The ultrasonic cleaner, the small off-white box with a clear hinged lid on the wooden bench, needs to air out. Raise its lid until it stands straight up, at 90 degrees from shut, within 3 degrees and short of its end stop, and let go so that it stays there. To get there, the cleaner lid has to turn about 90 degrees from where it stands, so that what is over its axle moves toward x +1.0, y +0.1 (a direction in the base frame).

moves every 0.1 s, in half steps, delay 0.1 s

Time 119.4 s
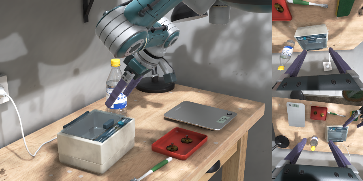C520 R506567570500600501443500418080e558517588 L488606521448581528451499413080e494542454

L504556538512496518500
L501538524509498513500
L501524514506500509500
L499512506
hold
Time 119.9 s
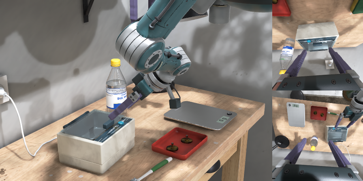C520 R506567570500600501443500418080e558516588 L489617528438571533453500412080e503552462

L498502500
hold
hold
L498502500500498500478
L489514504
L477526509
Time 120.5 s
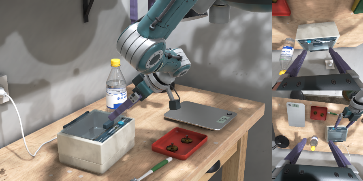C520 R506567570500600500443500418080e558516588 L488618528438571533453500412080e503552463

L470534512
L470534512500502500500
L476530511
L480524510
L487516507
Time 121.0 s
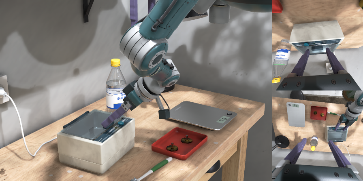C520 R506567570500600501443500418080e558516588 L482626531437571533453500412058e505553466

L493508504
hold
hold
L500500500
hold
hold
L500500500500500500482
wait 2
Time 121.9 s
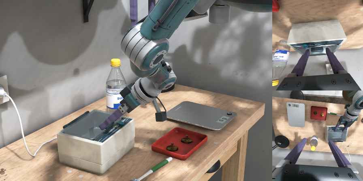C520 R506567570500600501443500418080e558516588 L480627532438571533453500412058e505553468

hold
hold
hold
L500498498
L498492498498500498495
L496482501
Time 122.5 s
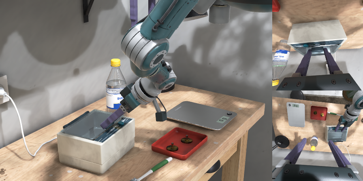C520 R506567570500600501443500418080e558516588 L480627532438571534453500412044e505553468

L494470501497500496500e477484498
L489460504497500496500
L483452507497500495500
L476446513497500495500
L469444517497500495500
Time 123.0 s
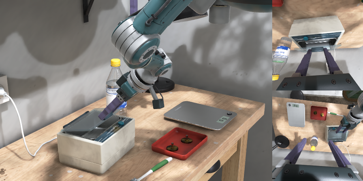C520 R506567570500600500443500418080e558516588 L479619533441574532453500412044e500549467

L461448520497500495500
L456454523496500493500
L448458527494500493500
L443464530494500493500e477466527
L441474530496500493506e482468532
